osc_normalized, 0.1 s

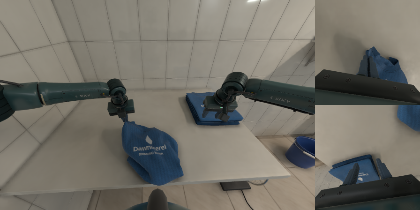R 519 -250 967, 34 -2 -94, 7 100 0, 50. L 547 169 916, 23 5 -97, 22 -98 0, 4. Base. Head 0 36. Camera 117 0 1321, 81 0 -59, 0 -100 0

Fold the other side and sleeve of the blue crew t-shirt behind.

[0.000, 0.000, 0.000, 0.000, 0.000, 0.000, 0.10, -0.010, -0.009, 0.049, -0.012, 0.014, -0.015, 0.98, 0.000, 0.000, 0.000, 0.000, 0.000]
